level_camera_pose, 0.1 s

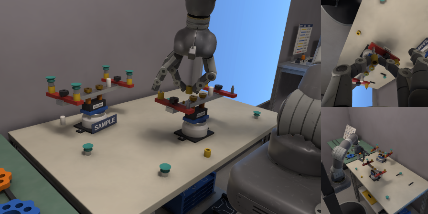R 98 205 759, 1 97 25, -97 -5 23, 14, tips 0 -20 175, 30 96 176, 0 18 177, -30 95 176. Base. Camera 428, 2 34 94, 100 -6 0
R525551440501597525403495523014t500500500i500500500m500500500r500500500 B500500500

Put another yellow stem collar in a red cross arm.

R525554440501597525403495523000t500510496m500485494
